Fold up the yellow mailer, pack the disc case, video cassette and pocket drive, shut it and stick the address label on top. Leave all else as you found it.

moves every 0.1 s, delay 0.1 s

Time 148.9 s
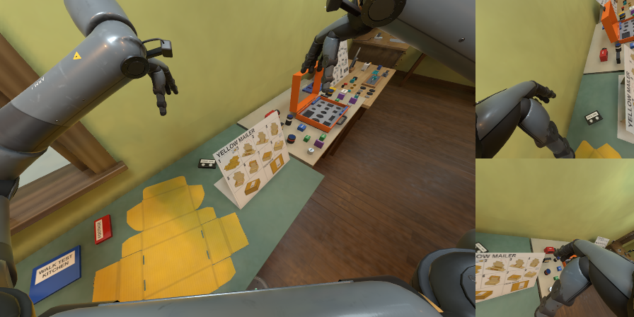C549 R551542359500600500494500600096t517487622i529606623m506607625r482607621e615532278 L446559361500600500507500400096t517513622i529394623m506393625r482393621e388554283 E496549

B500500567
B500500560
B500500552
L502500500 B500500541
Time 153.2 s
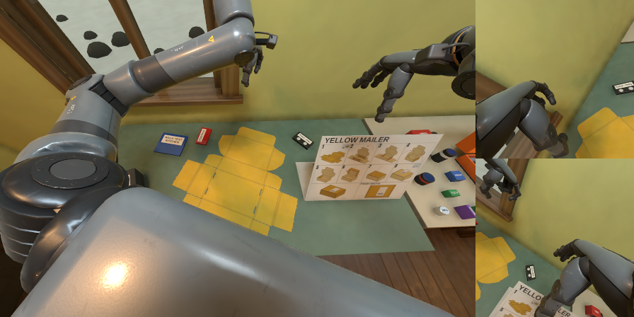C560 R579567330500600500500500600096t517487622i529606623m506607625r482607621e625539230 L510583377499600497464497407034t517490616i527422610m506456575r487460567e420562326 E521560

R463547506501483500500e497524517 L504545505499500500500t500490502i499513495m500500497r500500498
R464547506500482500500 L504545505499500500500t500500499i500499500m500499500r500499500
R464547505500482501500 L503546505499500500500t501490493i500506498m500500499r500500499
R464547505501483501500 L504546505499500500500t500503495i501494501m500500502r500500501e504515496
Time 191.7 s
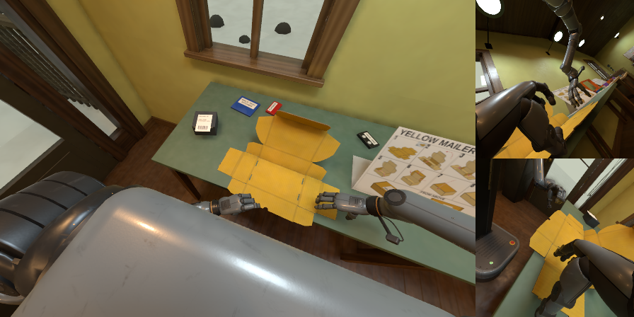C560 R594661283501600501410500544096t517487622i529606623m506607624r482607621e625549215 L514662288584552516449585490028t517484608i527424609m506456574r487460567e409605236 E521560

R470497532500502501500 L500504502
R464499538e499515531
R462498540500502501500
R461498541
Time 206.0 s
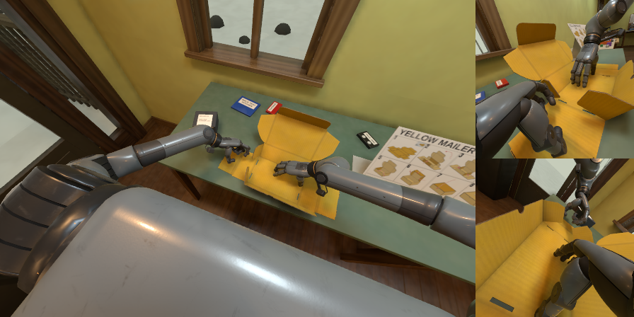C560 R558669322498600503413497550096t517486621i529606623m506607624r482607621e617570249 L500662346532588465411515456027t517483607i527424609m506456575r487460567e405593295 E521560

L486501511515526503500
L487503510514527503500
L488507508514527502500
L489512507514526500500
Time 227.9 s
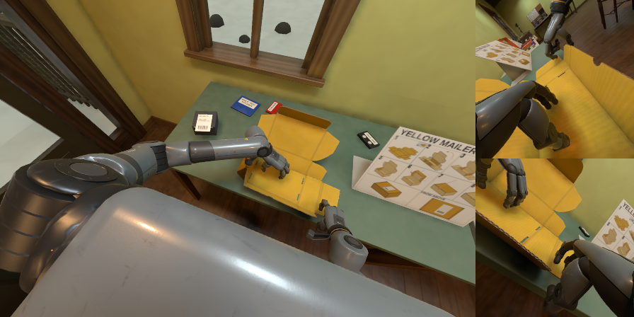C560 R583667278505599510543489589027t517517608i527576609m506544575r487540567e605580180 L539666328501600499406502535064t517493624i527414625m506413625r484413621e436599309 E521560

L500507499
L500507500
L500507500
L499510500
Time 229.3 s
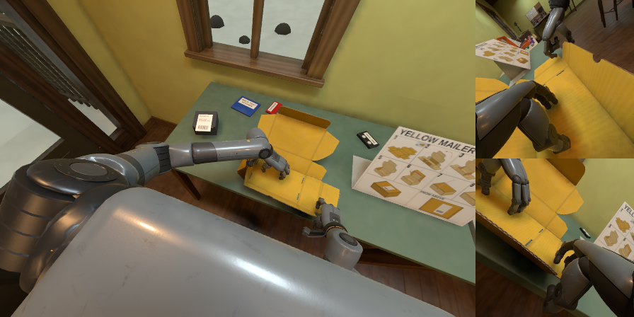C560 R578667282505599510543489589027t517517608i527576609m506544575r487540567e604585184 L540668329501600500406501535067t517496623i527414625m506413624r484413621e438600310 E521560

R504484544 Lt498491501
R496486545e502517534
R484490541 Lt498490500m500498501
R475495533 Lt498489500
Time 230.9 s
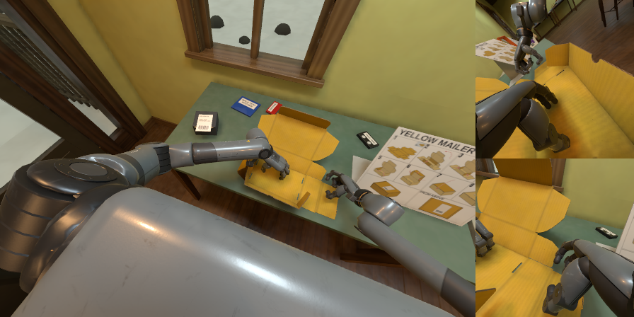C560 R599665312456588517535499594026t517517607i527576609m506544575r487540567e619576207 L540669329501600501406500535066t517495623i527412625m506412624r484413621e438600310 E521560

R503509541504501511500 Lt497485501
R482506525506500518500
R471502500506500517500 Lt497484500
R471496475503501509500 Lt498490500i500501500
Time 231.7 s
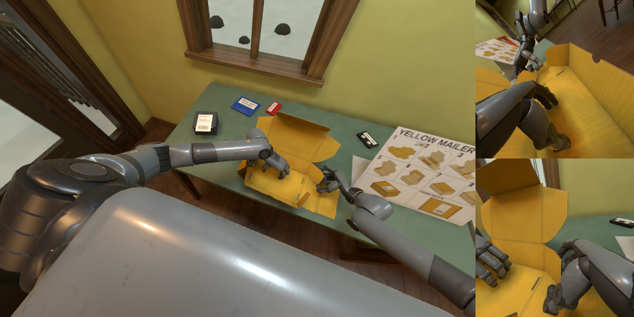C560 R586663316434571525536500593027t517517607i527577609m506544575r487540567e617580209 L540669329501600501406500535065t517497624i527416625m506414624r484413621e438600311 E521560

R465502516 Lt500483499i500505500m500501500
R471508524 Lt500488500i500501501m500498501
R488510514 Lt500491500i500500501m500497500
R512506489499498498500 Lt499493500i500499500
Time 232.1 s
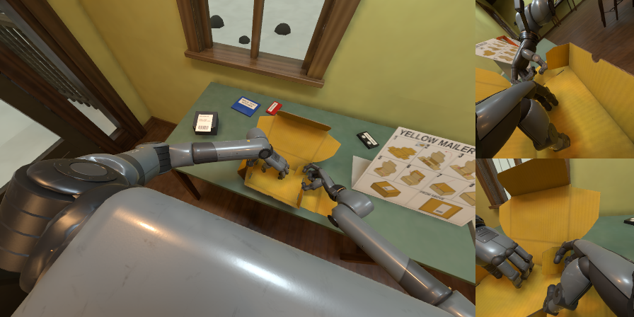C560 R570662321434571525535500594026t517517607i527576609m506544575r487540567e609592207 L540669329500600500406500535060t518495623i527418624m506418624r484413621e438600310 E521560

R528503470499493495500 Lt499494500i500498500m500497500
R535501466502487492500 Lt499495500i500497500
R535499472504481489500e530446515 Lt499496500
R530497481505477487500e524452525
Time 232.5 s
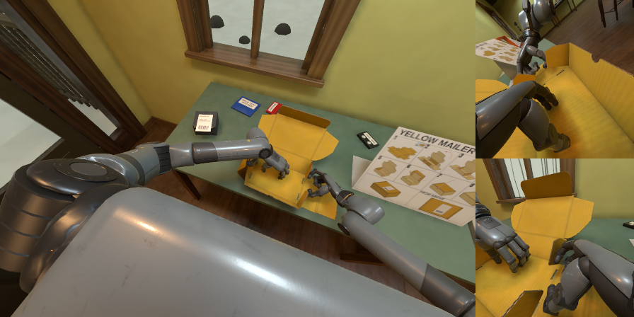C560 R579663310438576519525496597026t517517607i527576609m506544575r487540567e617580206 L540669329501600500406501535062t518495623i527418624m506416624r484413621e438600310 E521560

R526497488505474486500e517461527 L497518500t499496501m500498501
R523497492506473486500e511470526
R521497493506473486500e507478522
R519498495506473486500e504485517 Li500495500
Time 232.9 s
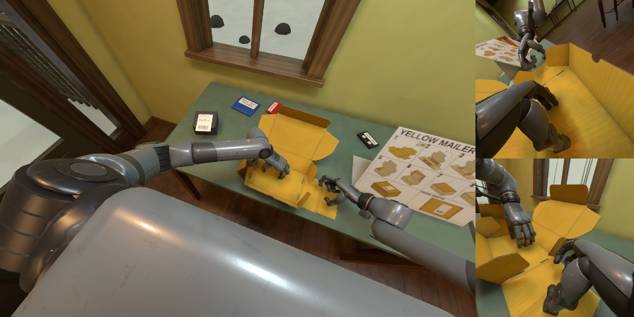C560 R590662302451587506486486598026t517517607i527576609m506544575r487540567e625562215 L540668329501600500406501535062t518496623i527419624m506415624r484413621e438600310 E521560

R517500495506473487500 Lt499496500
R517501495507473487500
R516505496508473487500 L497519500
R514509496508473488500
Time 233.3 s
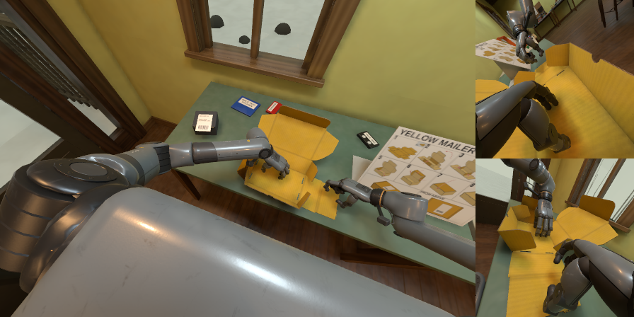C560 R598661298470595499446483582026t517517607i527576609m506544575r487540567e626557221 L540668329501600500406501535063t518496623i527418624m506416624r484413621e438600310 E521560

R511515496509473489500
R508522496510474491500
R506520498507480494500
R503511500
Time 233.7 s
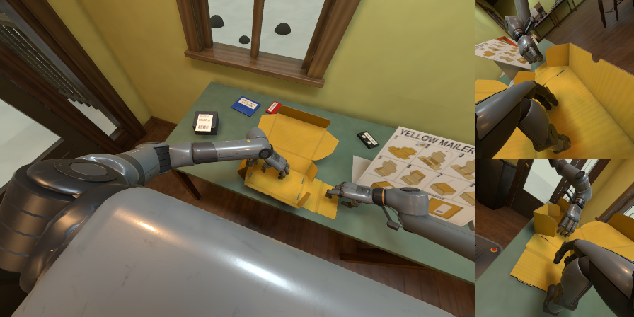C560 R604667296486599505415485550026t517517607i527576609m506544575r487540567e625561226 L540668329501600500406501535063t518496623i527418624m506416624r484413621e438600310 E521560

R501504502500498499500
hold
R501501502
R502502502
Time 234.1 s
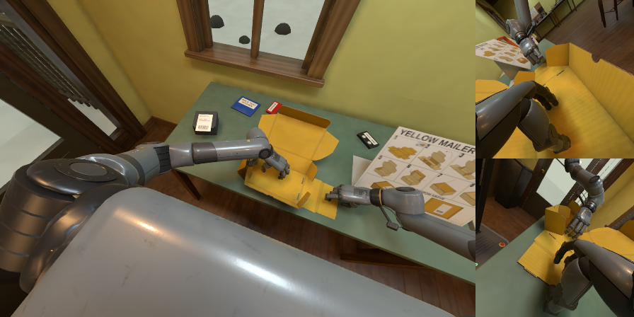C560 R604669295488599507411486543026t517517607i527576609m506544575r487540567e625562227 L540668329501600500406501535063t518496623i527418624m506416624r484413621e438600310 E521560

R502504503
R501506503
R501506502
R501506502
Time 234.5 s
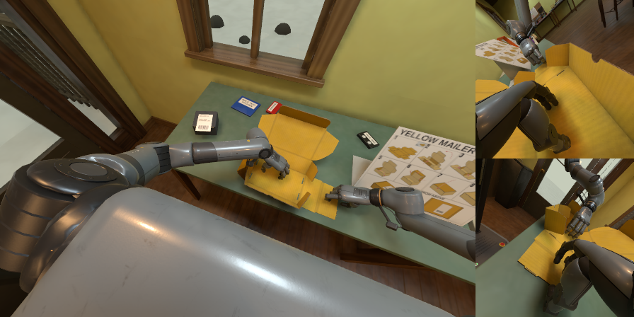C560 R604670295488599506411486543026t517517607i527576609m506544575r487540567e625563227 L540668329501600500406501535063t518496623i527418624m506416624r484413621e438600310 E521560

R501506502
R501506502
R501502502
hold
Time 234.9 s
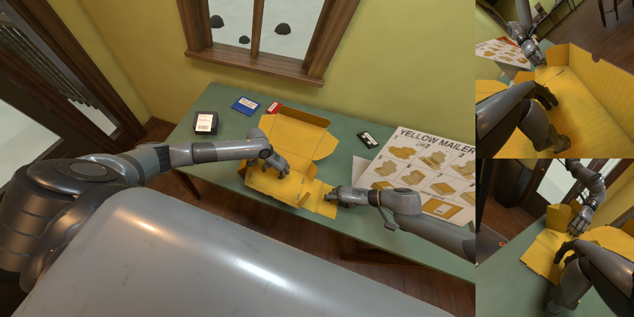C560 R604672295488599506411487543026t517517607i527576609m506544575r487540567e624564228 L540668329501600501406501535063t518496623i527418624m506416624r484413621e438600310 E521560

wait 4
Rt501499501
R500502504500500501500
R499502505
R497503505499499501500
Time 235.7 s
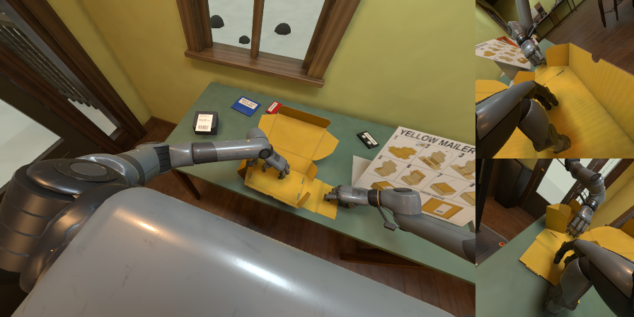C560 R604671295488599507411486543027t518516608i527576609m506544575r487540567e624564228 L540668329501600500406501535063t518496623i527418624m506416624r484413621e438600310 E521560

R496503505
R495503505t499500500
R495503505
R501502502
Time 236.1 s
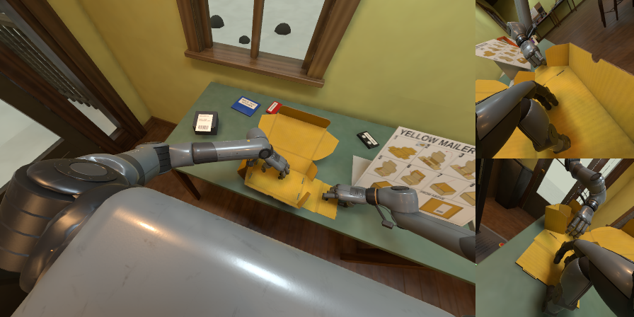C560 R602671296488599506410486542028t518515608i527576609m506544575r487540567e624564229 L540668329501600501406501535063t518496623i527418624m506416624r484413621e438600310 E521560

R502503502
hold
hold
Rt499501500
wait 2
R497503504
R493503506t500501499
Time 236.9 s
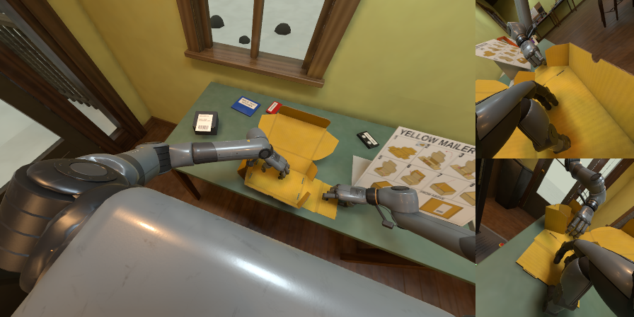C560 R602671296487599506410486542027t517516608i527576609m506544575r487540567e624565229 L540668329501600501406501535063t518496623i527418624m506416624r484413621e438600310 E521560

R492501506500500501500
R493499505
R494495505
R493492505t500504498
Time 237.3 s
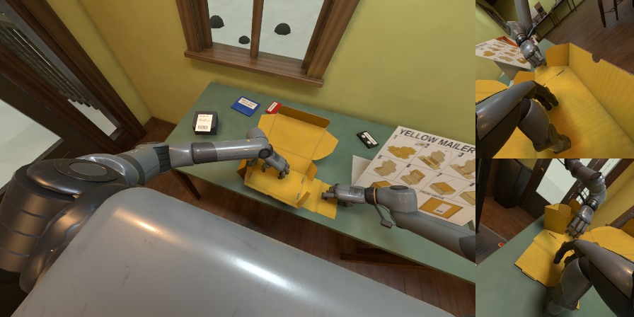C560 R601671297488599506411487543029t517514609i527576609m506544575r487540567e624564229 L540668329501600500406501535063t518497623i527419624m506416624r484413621e438600310 E521560

R492489506t500505498
R491487507t500506497
R489486508
R486487508t500507497
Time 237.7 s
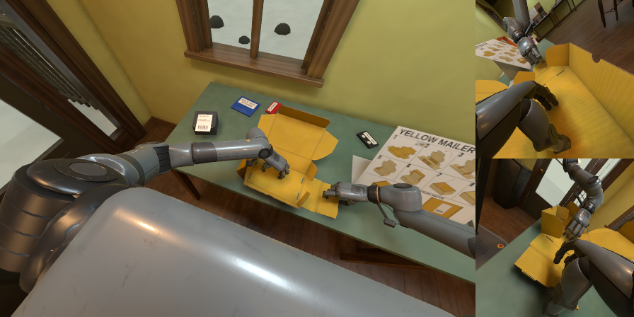C560 R601666297488599506411487543030t517514609i527576609m506544575r487540567e625561228 L540668329501600500406501535063t518497623i527419624m506417624r484413621e438600311 E521560

R483488510
R481489511t500507497
R478491512
R477494512
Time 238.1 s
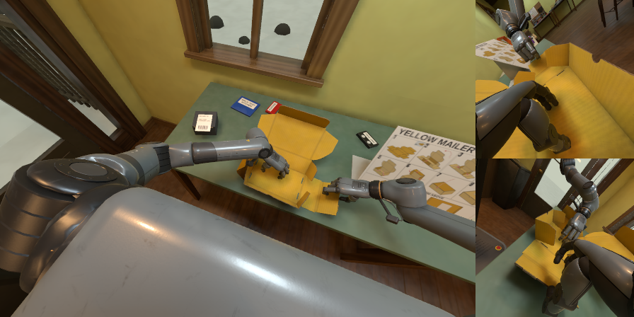C560 R597659300489599507411487544028t517516607i527576609m506544575r487540567e625556227 L539669330501600501406501535063t518497623i527419624m506417624r484413621e438600311 E521560

R478499512
R480502511
R488505507t500499501
R496506503t500497502
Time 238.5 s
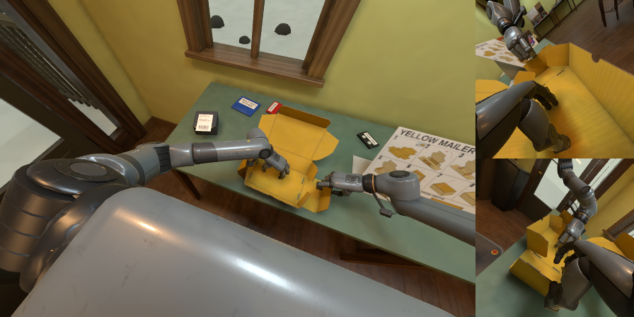C560 R590655303488599506411486543021t517522605i527576609m506544575r487540567e626554229 L540668329501600501406501535063t518496623i527418624m506415624r484413621e439600310 E521560

R501503502t500497502
Rt500497502 L497518500499501499500
Rt500497501
Rt500497501
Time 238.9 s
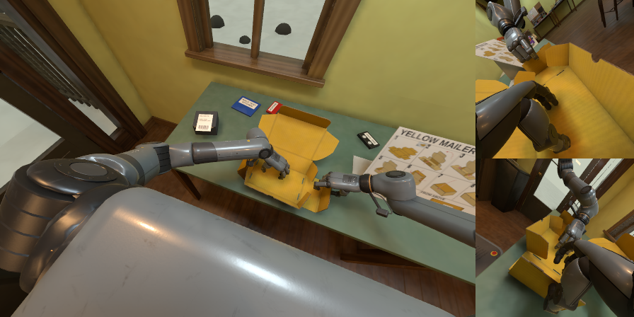C560 R588656303487599506411486542025t517519607i527576609m506544575r487540567e626555229 L540668329501600501406501535063t518496623i527418624m506415624r484413621e438600310 E521560

hold
hold
R501502503
R501504505
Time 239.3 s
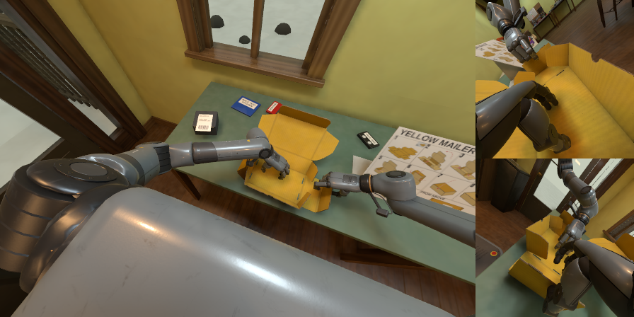C560 R588655303487599506411486543028t517516608i527576609m506544575r487540567e626555229 L540668329501600501407501536063t518496623i527418624m506416624r484413621e438600310 E521560

L497518500
R501503504
Rt500501500
hold
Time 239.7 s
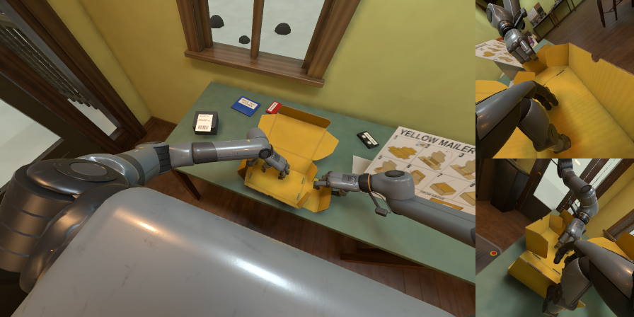C560 R588656304487599506411486543028t517516608i527576609m506544575r487540567e626556229 L540668329501600501407501535063t518496623i527418624m506416624r484413621e438600310 E521560

Ri500499500
R495504504499500499500i499494500
R486507507498500497500i499492500
R481509510499500499500t501506499i500496499m500500499r500500499
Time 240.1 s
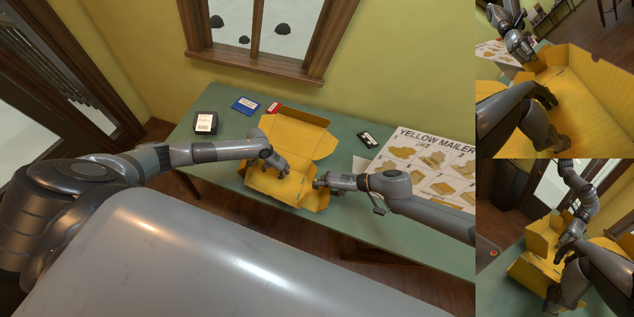C560 R586657304488599506411487543025t517516608i526573609m506544575r487540567e626556230 L540668329501600501407501535063t518496623i527418624m506416624r484413621e438600310 E521560

R481511511501500503500t501513497i500493496m500500497r500500497
R485513510502500505500t501519495i499489493
R488514508503500506500t501514497i499491496m500500497r500500497
R493513506502500505500t501510498i500494499m500500497r500500497
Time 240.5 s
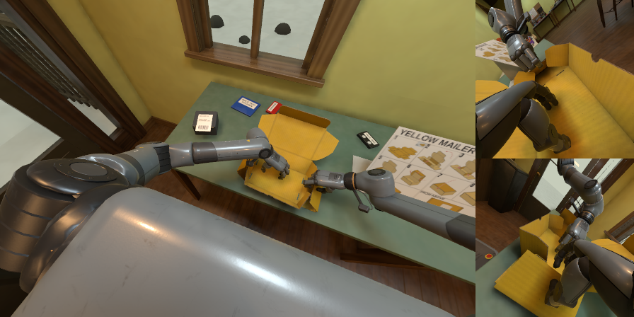C560 R578661308484598507411483542007t518529605i525562604m506544572r487540564e624561234 L540668329501600501407501536063t518496623i527418624m506416624r484413621e438600310 E521560

R498511503i500497501m500500497r500500497
R506503501499500498500t501505500i500496501m500500497r500500497
R514493496497500495500t499492504i501507505m500500505r500500506
R514491496497501495500t498488505r500500506
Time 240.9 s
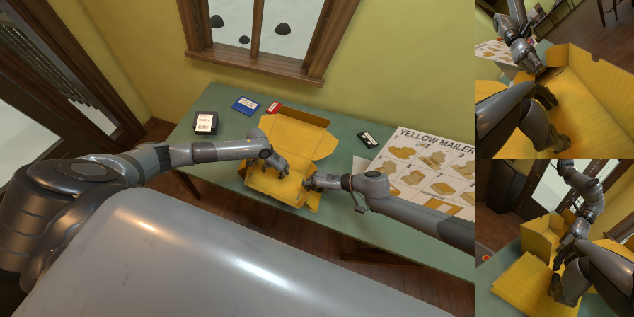C560 R578663308484598508411482542000t519537604i525557605m506544568r487540560e623564234 L540668329501600501407501536063t518496623i527418624m506416624r484413621e438600310 E521560

Rt498490504i500508504
R503501502t499496501i500503501
Rm500500501
Ri500499500
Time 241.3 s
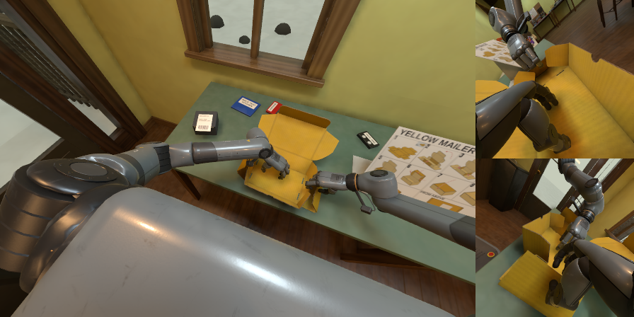C560 R581661306487599506411486543012t517526608i526566609m506544574r487540566e625560233 L540668329501600501407501536063t518496623i527418624m506416624r484413621e438600310 E521560

hold
R504502501499499499500i499496500
R514501495498499497500i499495500
R522500490498500496500i499495500
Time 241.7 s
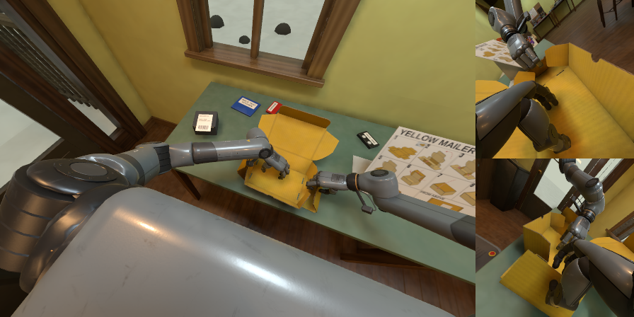C560 R583661305489599505410487542011t517526608i525563609m506544575r487540567e625560233 L540668329501600501407501536063t518496623i527418624m506416624r484413621e438600310 E521560

R517501493498500497500i499494500
Ri499494500
Ri499494500
Ri499494500 L497519500
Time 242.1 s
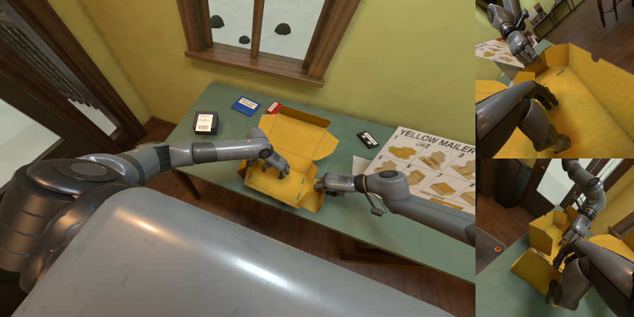C560 R588659303492600504410491543007t517526608i525556609m506544573r487540567e626556231 L540668329501600501407501536063t518496623i527417624m506416624r484413621e438600310 E521560

Rt501502500i500499499
Rt501509497i499494495m500500501r500500499
Rt502518493i499487490m500500498r500500497
Rt503524488i498481485m500500497
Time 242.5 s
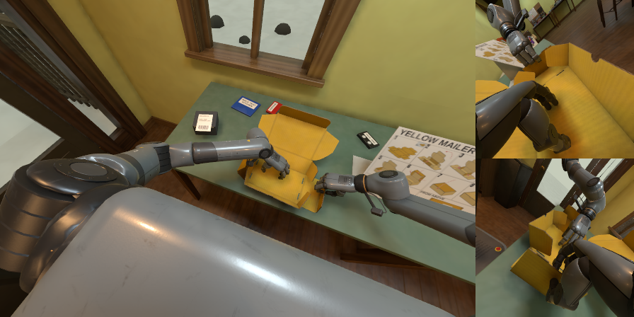C560 R588659303492600504410491543000t518531606i524551607m506543572r487540566e626556231 L540668329501600501407501536063t518496623i527417624m506416624r484413621e439600310 E521560

Rt503521489m500500497r500500497
R500505501t504523488i499481485m500500497r500500497
Rm500500497r500500497
Rm500500497r500500497
